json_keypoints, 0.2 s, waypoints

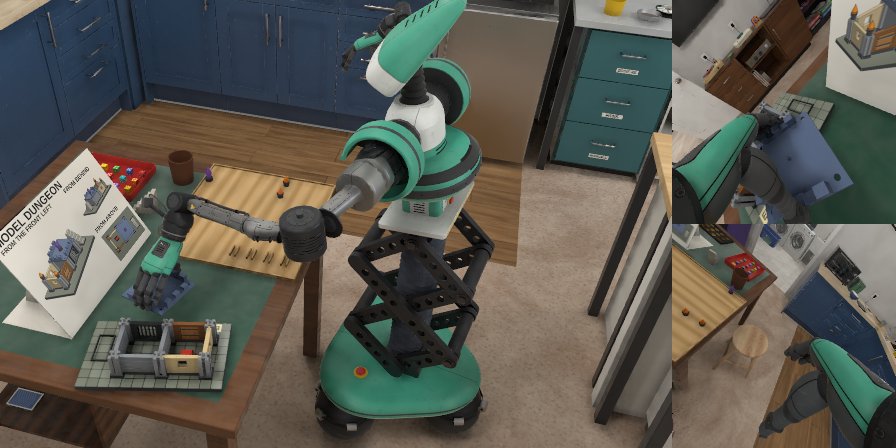R 336 -341 316, 1 0 -100, 98 20 1, 96, tips 15 -12 123, 21 106 124, 4 106 125, -13 107 122, -28 104 102. L 459 590 111, 0 0 -100, -8 -100 0, 96, tips 15 22 118, 21 -115 119, 4 -114 121, -12 -114 118, -28 -106 101. Base. Camera -383 1481 1255, 31 -72 -62, -90 -42 4
{"right": {"points": [334.2, -341.3, 435.7, 278.7, -352.2, 315.0, 392.4, -329.5, 316.4], "thumb": [15.0, -12.1, 123.0], "index": [21.1, 105.7, 124.2], "middle": [4.0, 106.3, 125.3], "ring": [-12.5, 106.7, 121.6], "little": [-28.1, 104.4, 102.2]}, "left": {"points": [459.3, 590.0, 231.0, 454.4, 532.3, 110.9, 464.1, 647.9, 111.0], "thumb": [15.2, 21.5, 117.9], "index": [21.5, -115.0, 118.7], "middle": [4.4, -113.7, 121.4], "ring": [-11.9, -114.0, 117.7], "little": [-28.1, -106.3, 101.0]}, "base": [0.0, 0.0, 0.000]}

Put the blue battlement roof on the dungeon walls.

{"right": {"points": [334.1, -341.4, 435.7, 278.6, -352.4, 315.0, 392.4, -329.6, 316.4], "thumb": [14.9, -12.0, 123.1], "index": [21.1, 105.6, 124.3]}, "left": {"points": [445.7, 626.0, 237.6, 449.8, 568.3, 117.5, 441.4, 684.0, 117.7], "thumb": [13.2, 9.5, 121.9], "index": [20.4, -102.7, 122.9], "middle": [4.4, -105.7, 123.4], "ring": [-11.9, -108.0, 119.7], "little": [-28.0, -106.9, 100.3]}, "base": [0.1, -0.1, 0.000]}
